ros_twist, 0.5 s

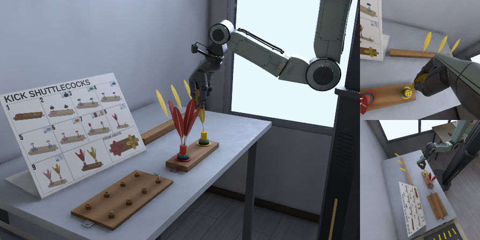R 378 246 1001, -28 14 -95, 95 -8 -29, 0, tips 21 46 148, 29 61 150, 10 60 148, -13 52 67. Base. Camera -632 945 1344, 81 -49 -31, -52 -86 1

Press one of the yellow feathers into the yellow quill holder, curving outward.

twist: {linear: {x: 0.009, y: -0.002, z: 0.030}, angular: {x: 0.00, y: 0.00, z: 0.00}}
gripper: {position: 0.000}
thumb: {thumb_x: 0.000, thumb_y: 0.000, thumb_z: 0.000}
index: {index_x: 0.000, index_y: 0.000, index_z: 0.000}
middle: {middle_x: 0.000, middle_y: 0.000, middle_z: 0.000}
ring: {ring_x: 0.000, ring_y: 0.000, ring_z: 0.000}
cmd_vel: {linear: {x: 0.000, y: 0.000}, angular: {z: 0.000}}
